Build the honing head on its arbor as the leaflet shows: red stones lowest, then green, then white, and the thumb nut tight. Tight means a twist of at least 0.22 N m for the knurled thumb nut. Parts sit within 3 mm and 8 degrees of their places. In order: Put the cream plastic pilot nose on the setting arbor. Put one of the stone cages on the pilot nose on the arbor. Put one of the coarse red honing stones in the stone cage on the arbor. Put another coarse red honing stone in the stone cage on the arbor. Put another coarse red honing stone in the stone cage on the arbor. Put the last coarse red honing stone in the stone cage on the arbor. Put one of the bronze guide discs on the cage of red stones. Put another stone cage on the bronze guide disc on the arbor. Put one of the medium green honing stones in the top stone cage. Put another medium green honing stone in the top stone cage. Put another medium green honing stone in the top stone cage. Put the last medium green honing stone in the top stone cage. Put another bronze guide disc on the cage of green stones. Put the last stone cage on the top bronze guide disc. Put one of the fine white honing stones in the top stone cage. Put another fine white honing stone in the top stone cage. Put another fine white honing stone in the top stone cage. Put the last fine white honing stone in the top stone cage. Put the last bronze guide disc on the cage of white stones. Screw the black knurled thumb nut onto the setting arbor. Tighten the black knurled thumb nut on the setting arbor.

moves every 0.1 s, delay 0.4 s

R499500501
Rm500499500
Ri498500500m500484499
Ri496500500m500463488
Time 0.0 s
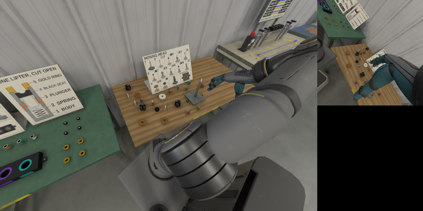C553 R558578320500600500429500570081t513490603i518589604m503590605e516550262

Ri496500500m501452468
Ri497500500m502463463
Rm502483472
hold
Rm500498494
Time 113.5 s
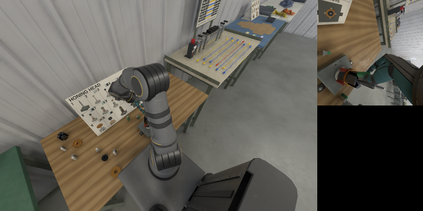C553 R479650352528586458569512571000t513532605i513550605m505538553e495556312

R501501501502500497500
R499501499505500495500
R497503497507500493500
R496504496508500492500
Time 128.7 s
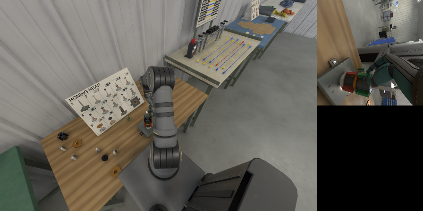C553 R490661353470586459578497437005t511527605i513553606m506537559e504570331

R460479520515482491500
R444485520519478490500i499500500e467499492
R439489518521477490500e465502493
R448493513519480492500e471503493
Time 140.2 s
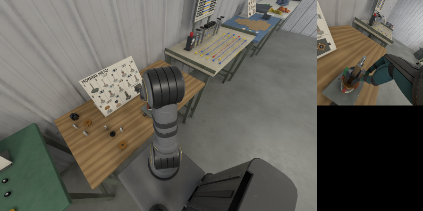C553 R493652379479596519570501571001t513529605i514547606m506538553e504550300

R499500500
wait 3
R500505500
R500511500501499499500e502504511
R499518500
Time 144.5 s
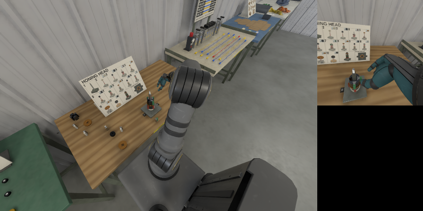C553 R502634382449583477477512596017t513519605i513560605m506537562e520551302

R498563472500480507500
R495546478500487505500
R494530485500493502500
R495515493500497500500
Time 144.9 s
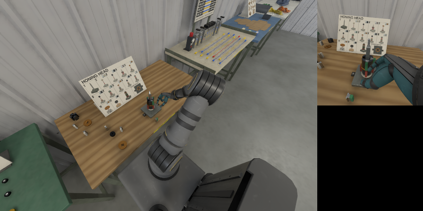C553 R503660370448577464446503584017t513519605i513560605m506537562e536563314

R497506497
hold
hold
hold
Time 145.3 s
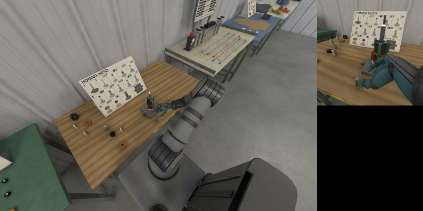C553 R502675363450574456434500575017t513519605i513560605m506537562e544577322

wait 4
R496504497
R492509494500499500500
R492515493
R494517495
R497515497
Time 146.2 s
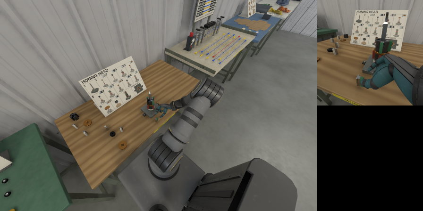C553 R502676362450574455433500575017t513519605i513560605m506537562e545578322

R498511499
R499506500
hold
hold
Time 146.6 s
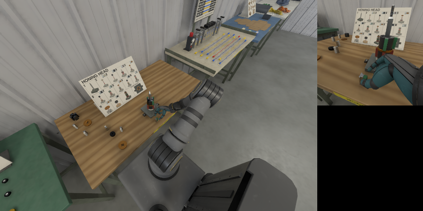C553 R500680360450574455433500574017t513519605i513560605m506537562e546581324

hold
Rt500503500i500497500
Rt500505500i500495500
Ri500494500
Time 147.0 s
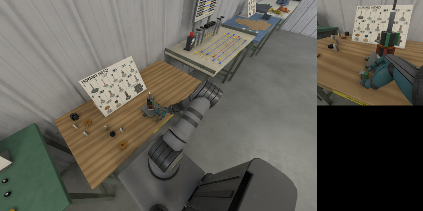C553 R499683360451574455433500574017t513519605i513560605m506537562e546583325

Rt500505500i500494500
Rt499504500i500494500
Rt499504500i500494500
Rt500505500i501494500
Rt500505500i501494500
Rt500505500i501494500
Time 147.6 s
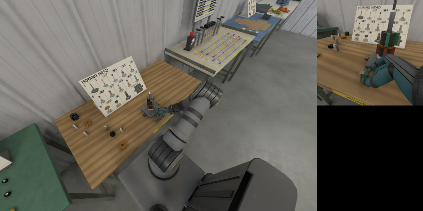C553 R499683360451574455433500574010t513523605i513554606m506537562e546583325

Rt500503499i500496499
Rt500506498i501492497m500500498
Rt501508497i502491496m500500497
Ri501494497
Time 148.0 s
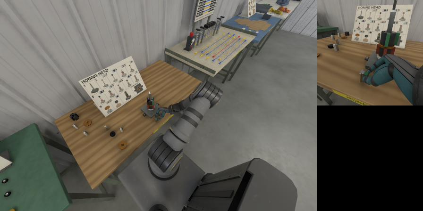C553 R499683360451574455433500574002t513528605i513548606m506537562e546583325

Ri501496498m500500497
Ri500497498m500500497
hold
hold
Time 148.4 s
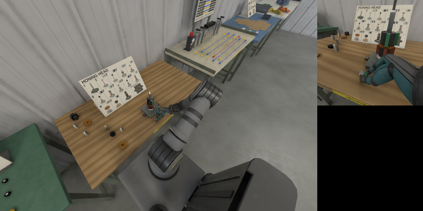C553 R499683360451574455433500574001t512527605i514544606m506537561e546583325

R500494500i501496497m500500497
R500487500500499500500
R499477496499493499500
R498472491497485498500
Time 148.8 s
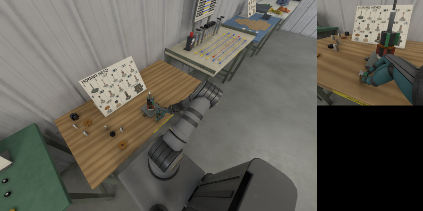C553 R499683360451574455433500574001t513527605i514544606m506537557e546583325

R496472483496473495500
R495477476494464493500
R494481471494456491500
R494484469494452490500
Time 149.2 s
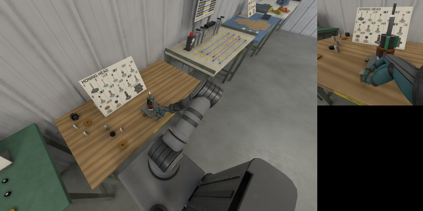C553 R499680360452574454431500573001t513529604i514547605m506537555e545580324

R493484471496451490500
R492485474497451490500
R490484480499450490500
R489485485500450490500
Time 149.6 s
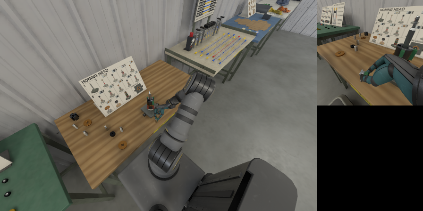C553 R499671352478574437410509542001t513529604i514547605m506537554e535574326

R488484489501450491500
R488485491502451492500
R488484495502452494500
R487484501501453497500
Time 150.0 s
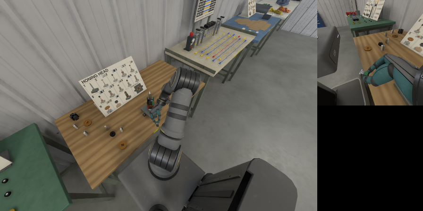C553 R498666342526572435403521485001t513529604i514547605m506537554e523570328

R487484508500454499500
R487484514498455501500e481500499
R486484518497455501500
R486484521495456501500
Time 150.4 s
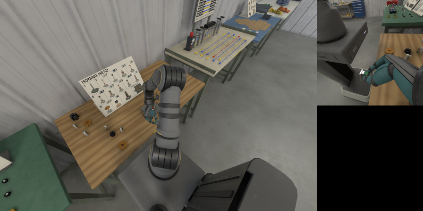C553 R496660340563568464430531435001t513529604i514547605m506537554e510567328

R485484527495456500500
R485485533494457499500
R484485540494457498500
R484485545494458498500
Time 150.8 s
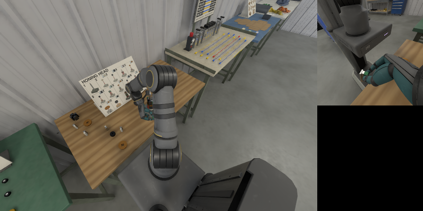C553 R492655345573568502474529408001t513529604i514547605m506537554e503566327

R485486547494460497500
R487489545495463497500
R492497537496471497500
R497505528498479498500
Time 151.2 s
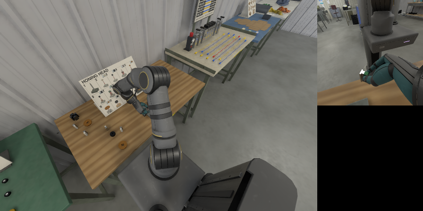C553 R486650357564570534525523406001t513529604i514547605m506537554e497567327

R502510518
R503510510500495499500
R503507504
hold
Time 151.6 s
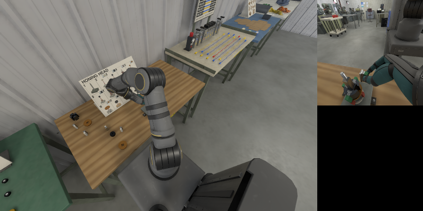C553 R481646372546571553564515425001t513529604i514547605m506537554e494569328

hold
hold
hold
hold
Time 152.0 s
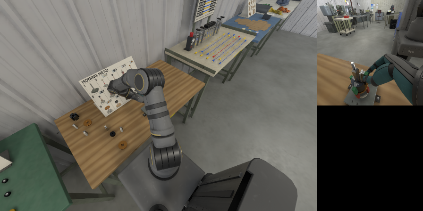C553 R481649377542571557571513431001t513529604i514547605m506537554e493571329

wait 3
R501501501501500503500
R502503501502500506500
R502504500502500506500
R502504499
R502502499t502508498i501493498m500501499
R503501498499500499500
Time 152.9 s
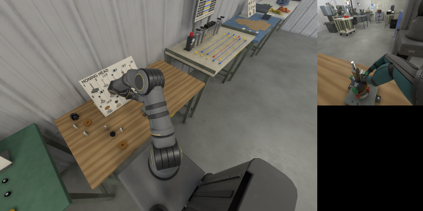C553 R481650377541571557571514431001t513529604i514547605m506537554e494571329

R501501499497500497500
R499501501495500495500
R496503504493500493500
R495504505492500492500
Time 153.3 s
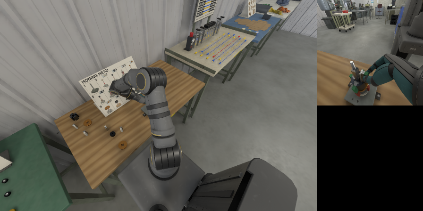C553 R482651377537572559570519432001t513529604i514547605m506537554e495569329

R496503504
hold
hold
hold
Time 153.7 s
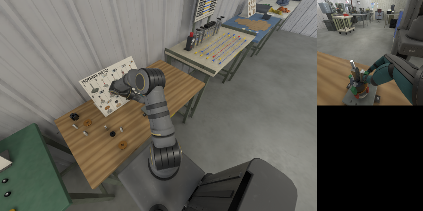C553 R482651377541573555571512431001t514530604i513548606m506538554e494572330

R500507501499499501500t501505498i501494498
R500513501498498502500t501504498m500499501e503507505
R499513500t501503499i501495499m500499502
R498507498i500496499
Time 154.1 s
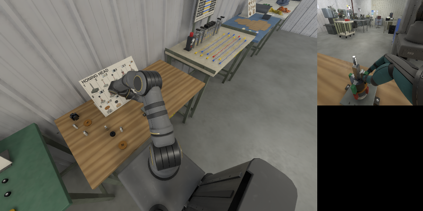C553 R481652378545573551572505430001t513530604i513548606m506538554e491575332

R498506499m500500502
R499509499m500500502
R500512500t499503499
R500513500i501497499m500500502
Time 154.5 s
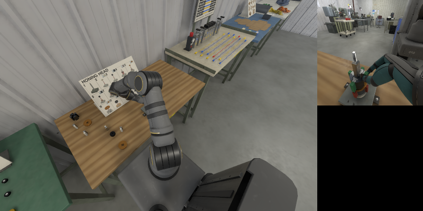C553 R481655378543575551572505431001t513529604i514548606m506537554e492576333

hold
hold
Ri500497499
R500500500
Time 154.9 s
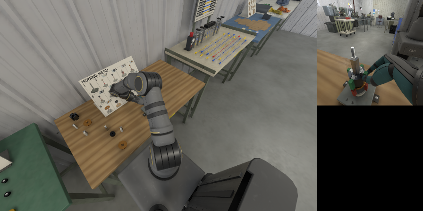C553 R481658378543575551573505431001t515528604i513548606m506537557e491578334

hold
Rt499502499
R500500500t500501500i500499500
Rt500499500i500501500
Rt500499500i500502500
Rt500498500i500502500
Rt500497500i500503500
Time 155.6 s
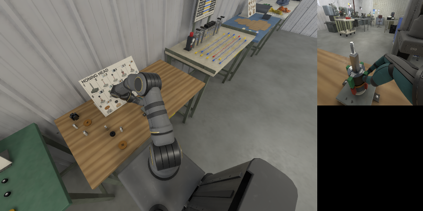C553 R481661378543575551573505431002t514528604i513548606m506537558e491579335

R500498500t500494500i499507500m500500501
R498494498t500489500i500512500m500500502
R495489495499501500500t500485500i500516500m500499503
R488484486498503502500t500482500i500518500
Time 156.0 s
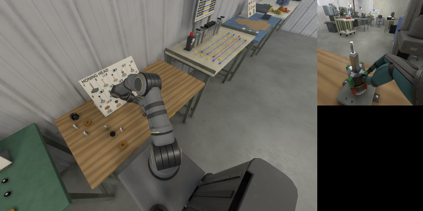C553 R481661378542575551573505431004t513527604i513550606m506537558e491579335

R481482475496506503500t500481500i500518499m500500502
R473489459493512507500i500514499
R467500447489518511500
R463509438487523515500
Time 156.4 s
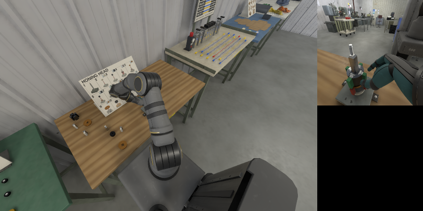C553 R480658377543575550572505431023t513515605i513563606m506537560e491578334

R461514434486525518500e506502504
R461516431487526519500
R461517430488527521500t499500500
R462519430490527522500
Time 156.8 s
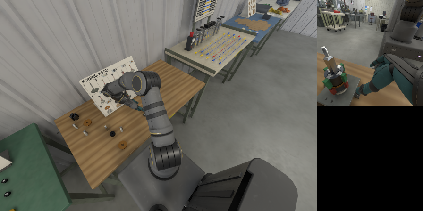C553 R470656362542583537561505421047t513499605i513580605m506537562e490575332

R463522432491527522500
R468527440493524520500
R474530450495520517500
R483528467497514512500
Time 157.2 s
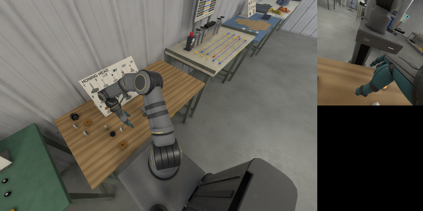C553 R456662337529595514533503406048t513498605i513580605m506537562e492575333

R490522480498508507500
R496513492
hold
hold
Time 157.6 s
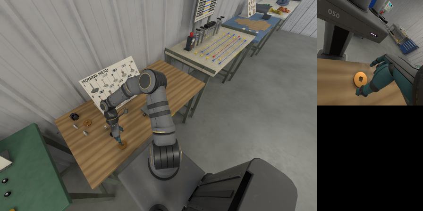C553 R445671317509600502507501400048t513498604i513580605m506537562e496575334

hold
hold
hold
hold
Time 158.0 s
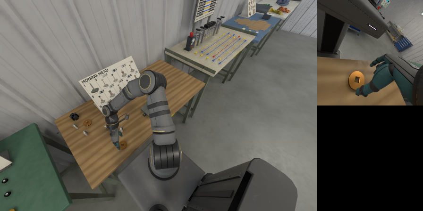C553 R443676313506600500502500400048t513498604i513580605m506537562e496578335

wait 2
R500509501
R500519501
R500529501
R500532500
R501527500
R500519500
R501510500
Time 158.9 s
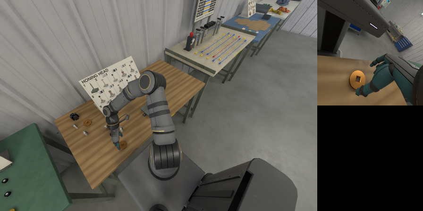C553 R443679314505600500502500400048t513498604i513580605m506537562e495580336

hold
hold
R500501501
Rt501501500
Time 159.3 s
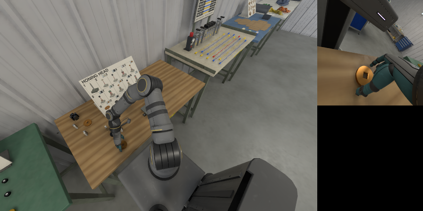C553 R443688314506600500502500400048t513498604i513580605m506537562e492586339

Rt501503500i500495500
Rt501505500i500493500
Rt500506500
Rt500506500i500492500
Rt500506500i500492500
Rt500506500
Rt500506501i500493501
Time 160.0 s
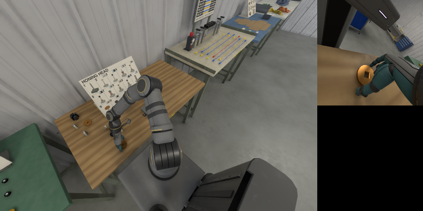C553 R443689314505600500502500400046t513499604i513578605m506537562e492587339

Ri500499501
Rt500505500
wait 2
Rt500501500i500497500
Rt501506501i501492500m500500499
Rt501512500i501486499m500500497
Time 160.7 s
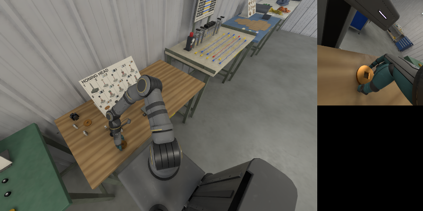C553 R443689314505600500502500400036t512506604i513572605m506537562e492587339

Rt501514500i501486499
Rt501515499i501486499m500500497
Rt501515499m500500497
hold
Ri501486499m500500497
hold
R500502500500500499500
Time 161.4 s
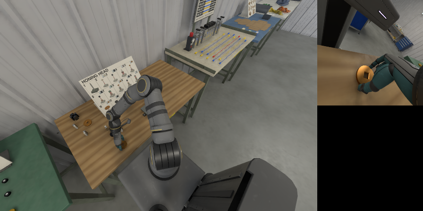C553 R443689314505600500502500400034t512507605i513570605m506537558e492587339

R499502500501500492500m500500498
R497502500501500484500
R496502500501500477500
R496503500500500475500m500501499
R497503500500500474500
R498504500500500474500
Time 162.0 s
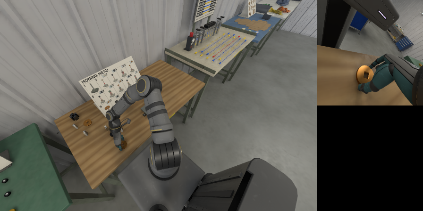C553 R443689314507600500502500400034t512507605i513570605m506537555e491587339

R498504500500500474500
R498504500500500475500
R499504501500500482500
R501502501
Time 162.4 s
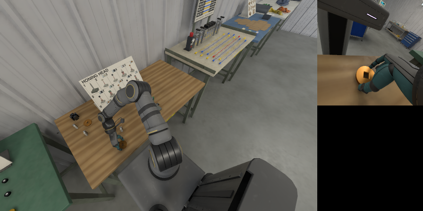C553 R443689314534594501502500400034t512507605i513570606m506538553e479591336

R502496501
R501488502500502500500
R496474507500507501500
R489463514500515501500
